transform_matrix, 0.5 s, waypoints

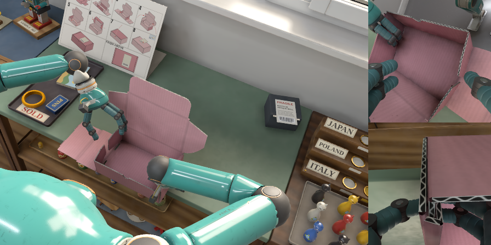R 443 -121 788, 40 1 -92, -3 100 0, 4, tips 0 -10 129, 12 11 130, -12 11 128. L 453 107 895, -21 -59 -78, -33 79 -51, 84, tips 0 53 146, 12 -48 147, -12 -48 147. Base. Camera -152 -328 1861, 61 20 -77, 44 -89 11
right matrix: -0.917 -0.027 0.397 0.443 -0.024 1.000 0.011 -0.121 -0.398 0.000 -0.918 0.788; gripper: 0.004; thumb: 0.000 -0.010 0.129; index: 0.012 0.011 0.130; middle: -0.012 0.011 0.128
left matrix: -0.919 -0.333 -0.213 0.453 -0.148 0.790 -0.595 0.107 0.366 -0.515 -0.775 0.895; gripper: 0.084; thumb: 0.000 0.053 0.146; index: 0.012 -0.048 0.147; middle: -0.012 -0.048 0.147
base: 0.000 0.000 0.000

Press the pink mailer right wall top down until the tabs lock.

right matrix: -0.918 -0.028 0.397 0.443 -0.027 1.000 0.007 -0.121 -0.397 -0.004 -0.918 0.788; gripper: 0.000; thumb: 0.000 0.001 0.123; index: 0.012 0.005 0.128; middle: -0.012 -0.004 0.116
left matrix: -0.993 0.011 -0.121 0.462 0.064 0.893 -0.446 0.058 0.103 -0.450 -0.887 0.897; gripper: 0.067; thumb: 0.000 0.046 0.146; index: 0.012 -0.037 0.138; middle: -0.012 -0.038 0.139
